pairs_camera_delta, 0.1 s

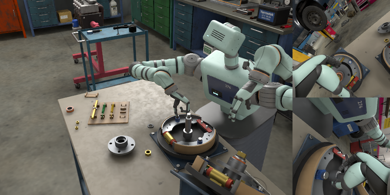R 161 84 1222, -6 99 13, 97 8 -21, 14, tips 13 20 104, 13 58 105, 5 37 62. L 318 51 900, 3 86 51, 77 -35 53, 81, tips 13 10 103, 18 -89 104, 3 -90 105. Base. Camera 814, -3 -86 -51

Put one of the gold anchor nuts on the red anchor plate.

R: position x=-24 y=-3 z=+4 rotation rx=+2.7 ry=+8.0 rz=+4.0 grip=+1 thumb thumb_x=+0 thumb_y=+0 thumb_z=+0 index index_x=+0 index_y=-1 index_z=+0 middle middle_x=+0 middle_y=+0 middle_z=+0 | L: position x=+0 y=+0 z=+0 rotation rx=-0.1 ry=+0.0 rz=-0.1 | base forward=+0 left=+0 turn_left=+0.0
